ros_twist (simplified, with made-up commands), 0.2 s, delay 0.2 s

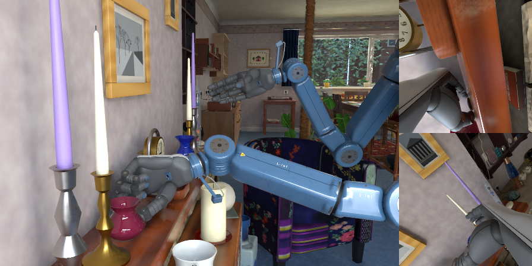R 761 -157 292, 69 67 -28, 67 -74 -11, 136, tips 21 -15 175, 30 148 177, 6 149 178, -18 150 173, -40 147 146. L 940 421 13, 36 84 -40, -93 38 -4, 25, tips 20 -34 177, 21 -99 178, 9 -62 105, -14 -57 94, -30 -55 85. Camera 660 1117 315, 15 -98 -15, -99 -15 0

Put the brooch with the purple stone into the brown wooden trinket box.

right_twist: {linear: {x: 0.001, y: 0.002, z: 0.000}, angular: {x: 0.00, y: 0.00, z: 0.00}}
right_gripper: {position: 0.136}
right_thumb: {thumb_x: 0.000, thumb_y: 0.000, thumb_z: 0.000}
right_index: {index_x: 0.000, index_y: 0.000, index_z: 0.000}
right_middle: {middle_x: 0.000, middle_y: 0.000, middle_z: 0.000}
right_ring: {ring_x: 0.000, ring_y: 0.000, ring_z: 0.000}
right_little: {little_x: 0.000, little_y: 0.000, little_z: 0.000}
left_twist: {linear: {x: -0.001, y: 0.002, z: -0.004}, angular: {x: 0.00, y: 0.00, z: 0.00}}
left_gripper: {position: 0.015}
left_thumb: {thumb_x: 0.001, thumb_y: -0.011, thumb_z: 0.001}
left_index: {index_x: 0.001, index_y: 0.012, index_z: 0.001}
left_middle: {middle_x: 0.000, middle_y: 0.000, middle_z: 0.000}
left_ring: {ring_x: 0.000, ring_y: 0.000, ring_z: 0.000}
left_little: {little_x: 0.000, little_y: 0.000, little_z: 0.000}
